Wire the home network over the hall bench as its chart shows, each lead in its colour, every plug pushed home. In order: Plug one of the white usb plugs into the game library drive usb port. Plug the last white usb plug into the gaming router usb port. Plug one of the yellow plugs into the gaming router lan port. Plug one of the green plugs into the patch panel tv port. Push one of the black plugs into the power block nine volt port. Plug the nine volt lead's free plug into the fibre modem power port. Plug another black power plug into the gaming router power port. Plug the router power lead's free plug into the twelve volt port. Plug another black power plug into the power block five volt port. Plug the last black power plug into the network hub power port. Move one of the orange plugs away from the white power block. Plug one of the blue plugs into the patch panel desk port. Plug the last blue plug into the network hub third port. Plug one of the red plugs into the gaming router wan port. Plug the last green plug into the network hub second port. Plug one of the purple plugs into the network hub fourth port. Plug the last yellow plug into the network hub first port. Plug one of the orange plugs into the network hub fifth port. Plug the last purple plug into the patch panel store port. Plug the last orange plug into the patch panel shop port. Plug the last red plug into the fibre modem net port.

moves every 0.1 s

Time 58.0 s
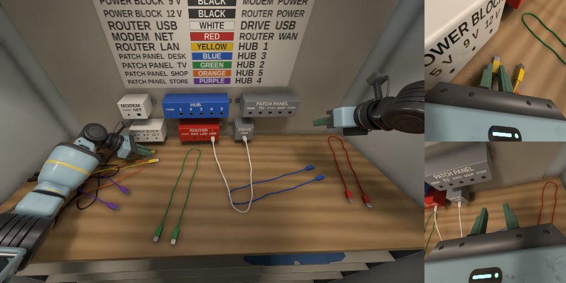C540 R588567357492564576599500510034e641538255 L432617374563571533546500411014e398588279 E500540

L490481494
L487468488500499500500
L489465481499497501500
L501472472497493504500
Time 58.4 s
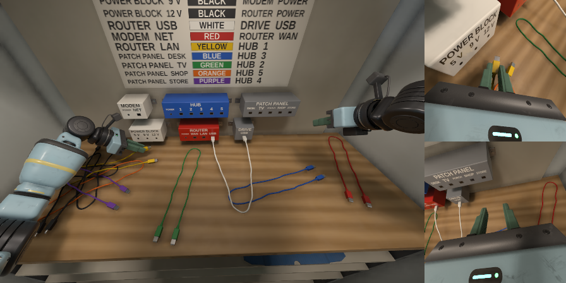C540 R588567357492564576599500510034e641538255 L427605368561572534548500412014e392587275 E500540

L515484464496490505500
L525492459496487506500
L531495457495486506500
L538497460494484505500
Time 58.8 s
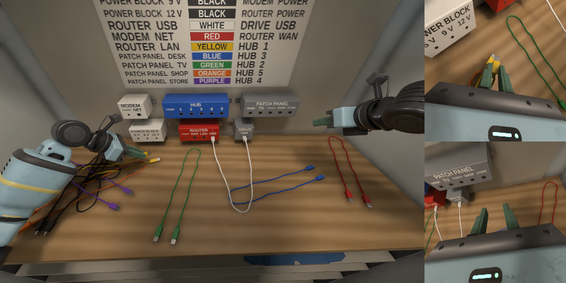C540 R588567357492564576599500510034e641538255 L437601352547579540564501423014e385591265 E500540

L544497466494481504500
L550497475495478503500
L555496486497476502500e538515527
L556496499499475500500
